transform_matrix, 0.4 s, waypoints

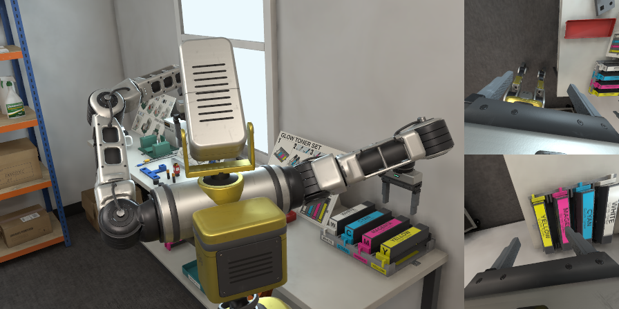R 197 -619 219, 0 0 -100, 96 27 0, 90. L 399 -50 471, 0 0 -100, 0 -100 0, 110. Base. Camera -825 251 901, 89 -29 -36, -33 -94 -6
right matrix: -0.269 0.963 0.000 0.197 0.963 0.269 -0.001 -0.619 -0.001 0.000 -1.000 0.219; gripper: 0.090
left matrix: 1.000 0.000 0.000 0.399 0.000 -1.000 0.000 -0.050 0.000 0.000 -1.000 0.471; gripper: 0.110
base: 0.000 0.000 0.000

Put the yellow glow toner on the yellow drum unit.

done
